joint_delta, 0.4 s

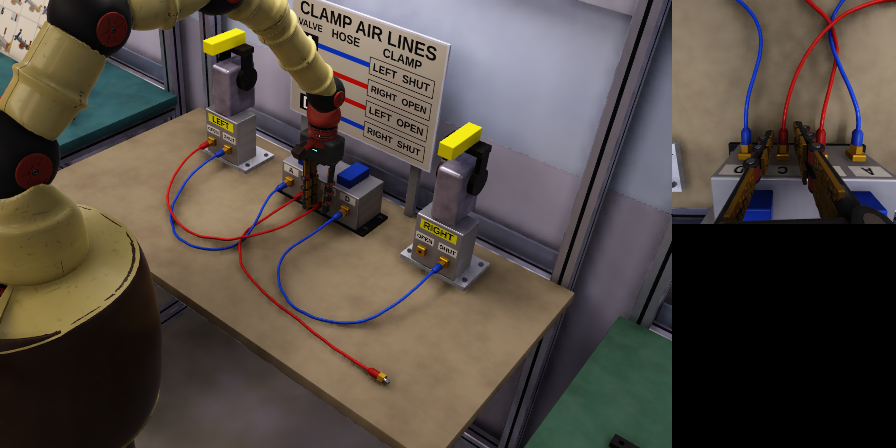R joints 3 44 34 64 0 40 -6, 699 -35 926, -3 0 -100, -5 100 0, 32. Torso joints 405. Base. Camera -374 -882 1901, 64 47 -60, 63 -78 5

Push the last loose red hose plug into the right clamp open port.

R525436515554500496523500 B500500500
